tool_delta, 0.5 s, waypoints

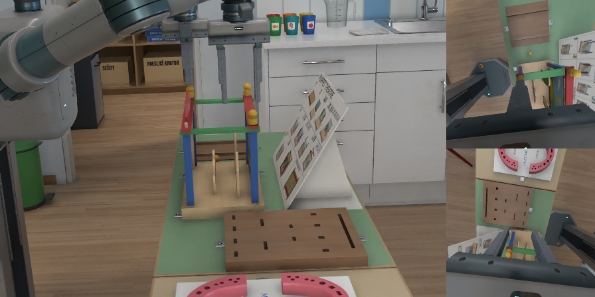R 25 353 1435, 0 100 0, -100 0 -1, 60. L -111 400 1849, 1 100 0, 100 -1 2, 0. Base. Camera 660, -1 31 95, 100 4 0

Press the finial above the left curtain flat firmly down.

R500500500 L500500516 B500500500
